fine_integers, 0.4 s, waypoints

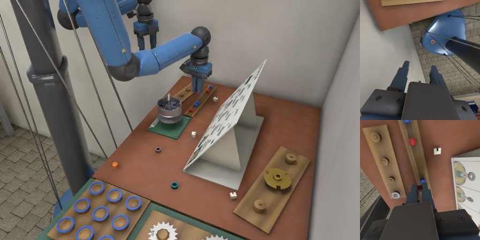R 430 -24 77, 0 0 -100, 74 -67 0, 12. L 251 180 175, 1 0 -100, -86 -50 -1, 49. Base. Camera 170 -993 704, 15 77 -62, 98 -18 1
43005,-2406,7660,28664,12806,41,1210,25142,18012,17481,-27186,15646,-212,4874,0,0,0

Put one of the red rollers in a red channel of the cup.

33611,-6992,13907,29514,10298,17,964,25081,17971,17510,-27179,15642,-221,4968,16,-1,0
